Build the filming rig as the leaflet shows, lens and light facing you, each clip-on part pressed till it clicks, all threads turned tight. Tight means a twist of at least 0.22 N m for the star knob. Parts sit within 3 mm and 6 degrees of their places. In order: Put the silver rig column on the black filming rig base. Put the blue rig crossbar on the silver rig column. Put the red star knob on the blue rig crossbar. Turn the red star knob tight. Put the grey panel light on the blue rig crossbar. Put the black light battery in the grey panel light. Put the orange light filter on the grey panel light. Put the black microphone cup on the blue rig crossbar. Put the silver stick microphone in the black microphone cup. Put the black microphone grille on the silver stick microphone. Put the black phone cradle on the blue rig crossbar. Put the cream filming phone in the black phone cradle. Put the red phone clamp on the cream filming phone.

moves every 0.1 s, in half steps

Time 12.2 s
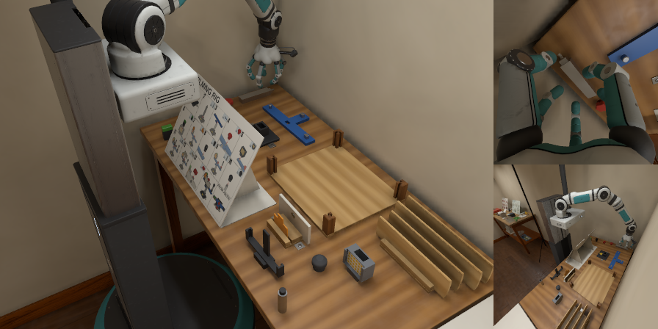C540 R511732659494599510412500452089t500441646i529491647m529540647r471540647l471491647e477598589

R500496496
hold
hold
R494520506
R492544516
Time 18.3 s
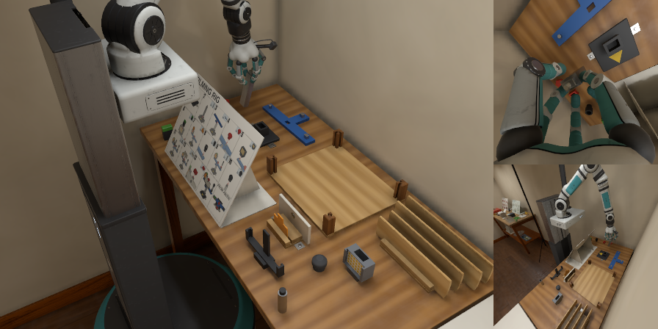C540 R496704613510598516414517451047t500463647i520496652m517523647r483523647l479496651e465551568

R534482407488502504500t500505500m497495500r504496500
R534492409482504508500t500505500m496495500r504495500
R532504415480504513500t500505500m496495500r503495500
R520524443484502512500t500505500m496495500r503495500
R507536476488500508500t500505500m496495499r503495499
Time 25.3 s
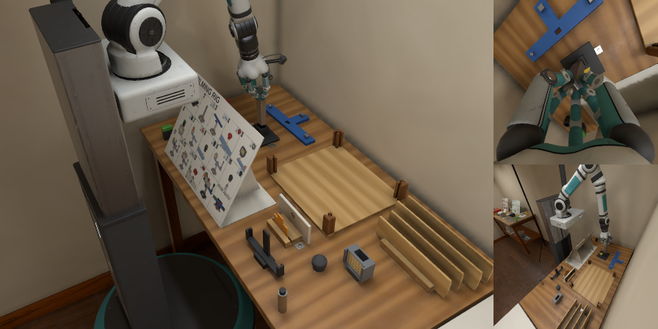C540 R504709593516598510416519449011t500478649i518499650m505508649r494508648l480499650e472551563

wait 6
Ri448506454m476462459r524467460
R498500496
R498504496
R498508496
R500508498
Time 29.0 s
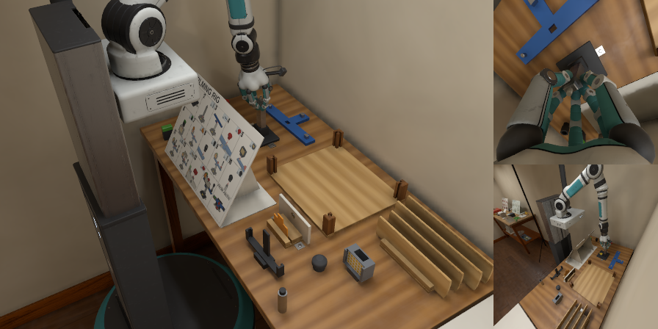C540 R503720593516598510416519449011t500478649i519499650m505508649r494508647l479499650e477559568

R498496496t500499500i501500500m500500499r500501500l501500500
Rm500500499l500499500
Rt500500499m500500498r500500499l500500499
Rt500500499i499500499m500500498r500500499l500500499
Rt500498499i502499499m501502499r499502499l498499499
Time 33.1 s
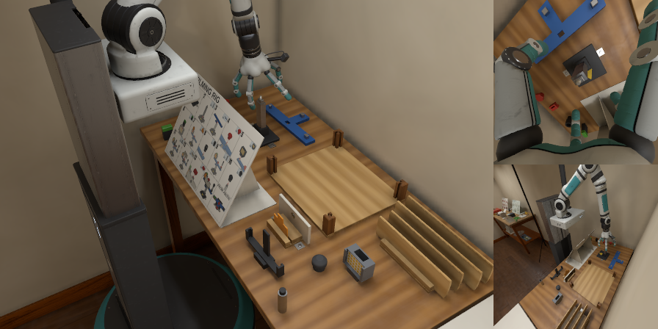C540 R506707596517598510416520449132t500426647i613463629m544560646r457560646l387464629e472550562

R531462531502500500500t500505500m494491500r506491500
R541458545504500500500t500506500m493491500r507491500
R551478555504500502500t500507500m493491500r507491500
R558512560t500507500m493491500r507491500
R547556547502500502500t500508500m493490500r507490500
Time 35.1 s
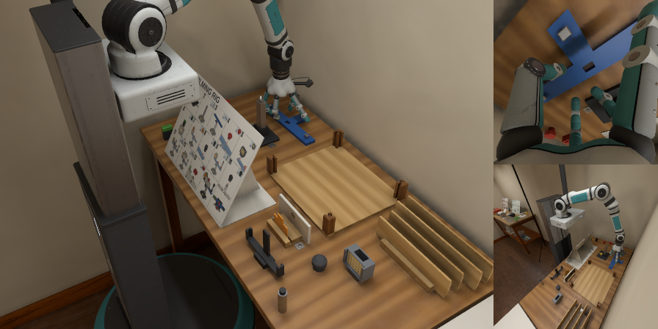C540 R524744616501600501414501449057t500463647i610464632m521529646r478529646l391465633e490593578

R500536498i503499497
R500518498l496499496
hold
hold
Ri503499497
Rt500502500i502500498r502498500l497499497
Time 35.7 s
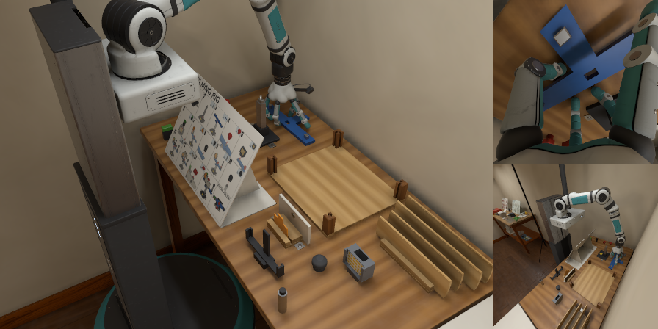C540 R524749616500600500414500449059t500463647i611464631m522530646r478530647l390464632e490598579

R500500498t500505500m498497501r504496500
Rt500508500m496494501r505493500
R498500498t500510500m494492500r506491500
R498500498t500505500i503499497m496495500r503495500
Rt500500499m496495500
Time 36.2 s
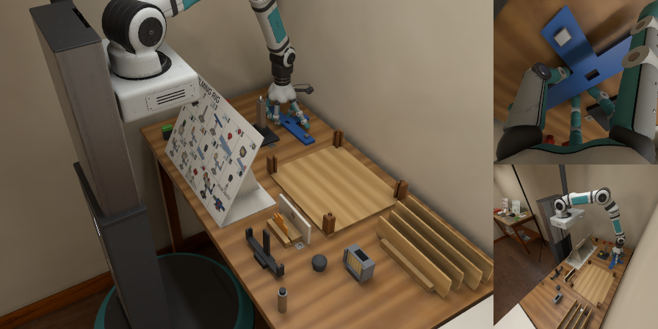C540 R524750617500600500414500449043t500470647i610465632m517524647r483524648l390464632e490598579

Rt500506497m497496498r504495497l498499498
Rt500519491i500499500m492488493r510486492l501500500
R500500498t500529485i497501502m487482488r514479487l503501503
Rt500532481i494502505m485478485r516476484l505502504
Ri494502505l505502504
R498484496500500498500t500529482i494502505m487478486r513476485l505502504
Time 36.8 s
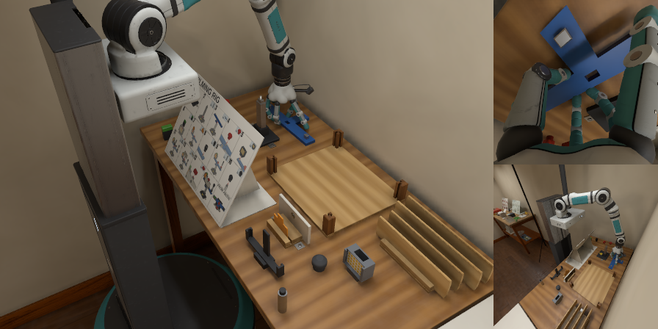C540 R524750617500600500414500449038t500473646i605466636m515523646r486523646l395466636e490599579

R498454496504500496500i494502505m488478486l506502504
R498424496508500494500t500529483i496501503
R496402488510502492500
R492396484510504492500r512476486l505501503
R492398484506510494500
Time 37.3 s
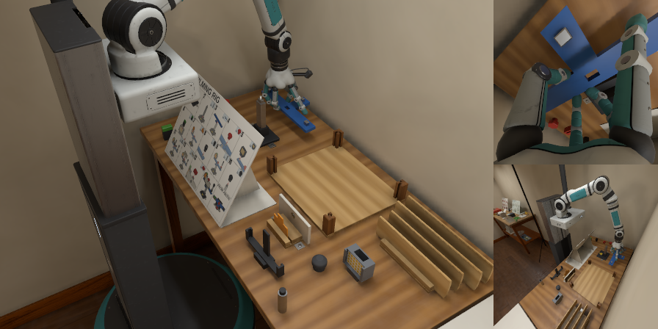C540 R523730615506600507414509450038t500473646i600467640m515522646r486522646l402468641e487578575

R494410486504524498500m489478487r511475486l505501503
R496428488504544502500
R496444490506560504500
R496450490506566506500
R496452490504566506500
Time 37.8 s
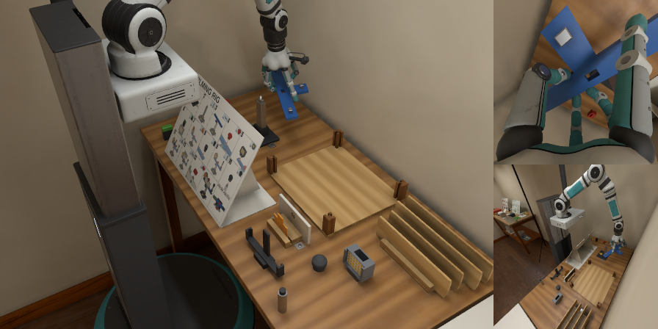C540 R522712612508599509401509492038t500473646i600467640m515522646r486522646l407469644e481562568

R496454490504566506500m490477487r510475486
R496456490506566506500
R496458490506566506500
R494462488504564506500
R494464486504564506500
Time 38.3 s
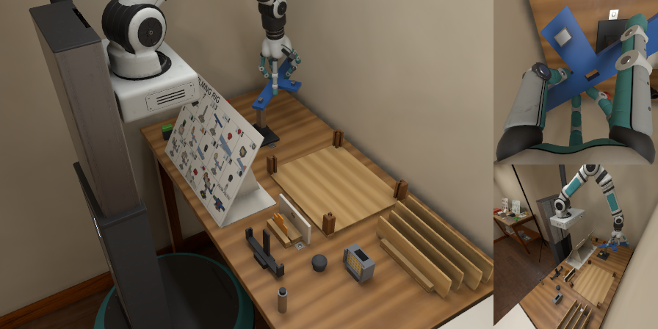C540 R521701610509599509415503552038t500473646i600467640m515522646r485522646l407469644e476554563

R492468484504566508500
R491472480504566508500
R489476478504566506500t500529483m491477487r509475486
R487482476504566506500
R487486474504566506500
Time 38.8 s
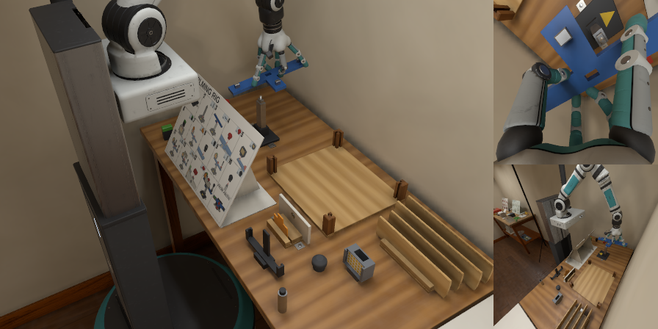C540 R518694605508599508462495592038t500473646i600467640m515522646r485522646l407469644e473548558

R485492470504566506500
R485496468504564506500
R483502468502564508500
R483506466502566508500m492476487r508475487
R483508466500566508500
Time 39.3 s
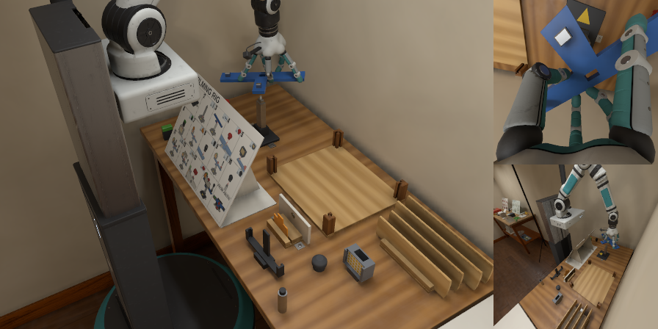C540 R514695598507600507524492597038t500472646i600467640m515522646r485522646l407469644e472546555

R483510466498564508500
R483514464498564508500
R483518466498564508500
R487524470498564508500
R489534478496556508500m493477487r507475487
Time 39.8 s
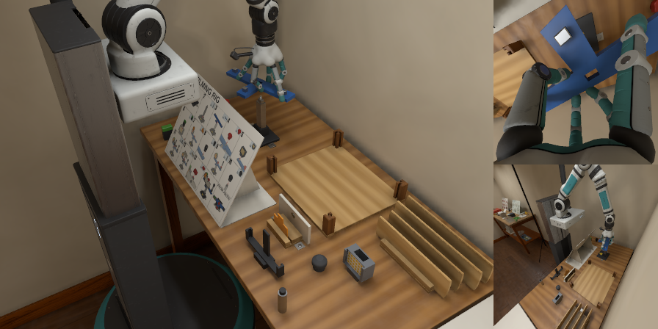C540 R510700589502600502576497565038t500472646i600467640m515522646r485522646l407469644e474547555

R494542488496540506500
R498534496498522502500
R500514498500508500500
hold
Rm493477488r506475488
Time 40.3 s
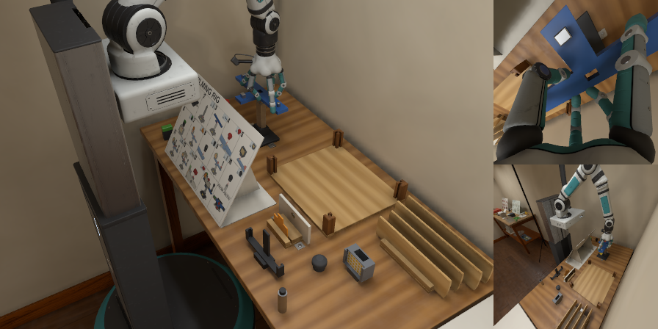C540 R510707588500600499587500548038t500472646i600467640m515522646r485522646l407469644e478552559

hold
R500498498
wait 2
Rm494477488r505475487
hold
R500498496502500502500
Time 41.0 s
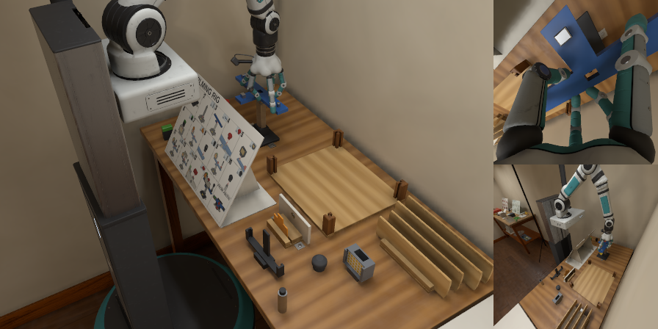C540 R510707588500600499587500549038t500472646i600467640m515521646r485521646l407469644e478552559

R502502496502500504500
R502506496504498506500
R502508498
R500508498
R498508498
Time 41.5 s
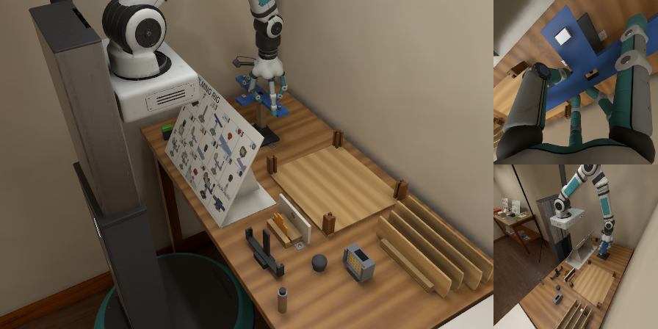C540 R510710588497600501587502550038t500472646i600467640m515521646r485521646l407469644e480554559

R498508496m495477488r504475488
R500508496
R500508498
R500508498
R498508498
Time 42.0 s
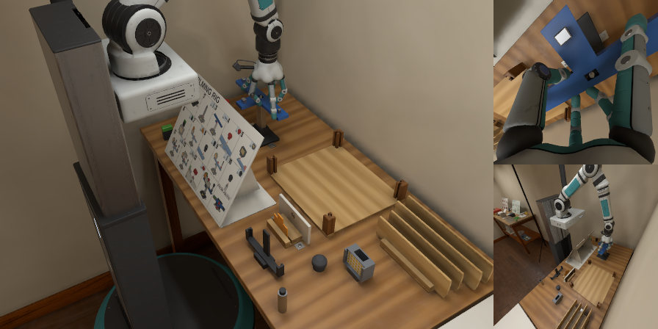C540 R510713588497600501587502550038t500472646i600467640m515521646r485521646l407469644e482556560

R498508498
R500508496t500530482m496477489
R500506496
hold
R498500498
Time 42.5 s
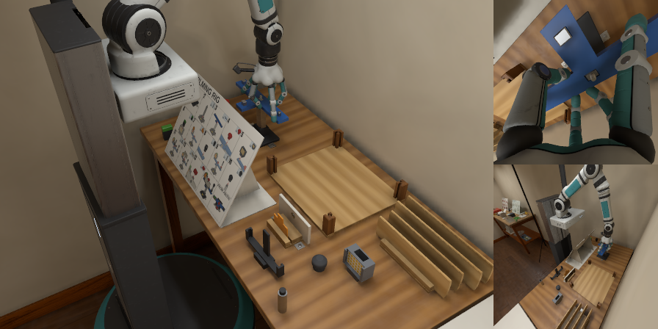C540 R510715588497600501587502550038t500472646i600467640m515521646r485521646l407469644e483558561

hold
hold
Rt500518491m496488494r503486494
Rt500502500m500499500r500498500
R500498498498500500500t500499500m501500500r499500500
R500496498m501500500r499500500
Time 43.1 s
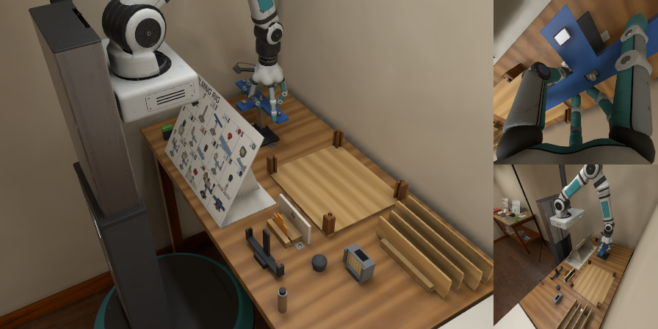C540 R510715588497600501587502549041t500470647i600467640m516523646r484523647l407469644e483558561

Rt500500499r499500499
Rm501500500r499500500
Rt500497500m503503500r497503500
Rt500495500i506498495m505505500r495506500l491497494
Rt500495500i509497493m505505500l488497492
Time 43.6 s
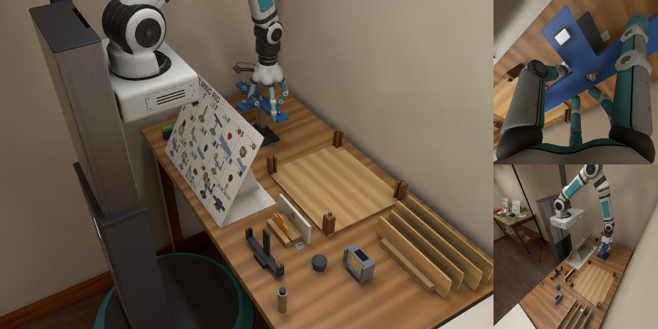C540 R510715588497600500587502549051t500466647i601467639m519526646r481527646l403468641e483558561

Rt500498499i507498495m503503500r498503500l488497492
R498494496502500500500t500501499m500500501r500500501l489497491
R498472498506496496500t500502500i504499496m499499500r501499500l491497493
R494450504508488490500i506498495
R480444519512474482500r500499500
